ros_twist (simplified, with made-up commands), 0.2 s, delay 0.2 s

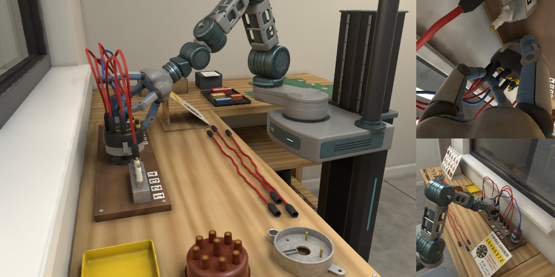R 656 -3 1013, 87 15 -47, -22 97 -9, 9, tips 0 -11 157, 99 0 156, 0 16 158, -100 0 155. Base. Camera 755 963 1283, -32 -88 -36, -94 34 -2

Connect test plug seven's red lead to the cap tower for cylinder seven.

twist: {linear: {x: -0.005, y: 0.000, z: -0.043}, angular: {x: 0.00, y: 0.00, z: 0.00}}
gripper: {position: 0.000}
thumb: {thumb_x: 0.000, thumb_y: 0.065, thumb_z: -0.060}
index: {index_x: 0.006, index_y: 0.000, index_z: -0.006}
middle: {middle_x: 0.000, middle_y: -0.080, middle_z: -0.100}
ring: {ring_x: 0.000, ring_y: 0.000, ring_z: 0.000}
cmd_vel: {linear: {x: 0.000, y: 0.000}, angular: {z: 0.00}}
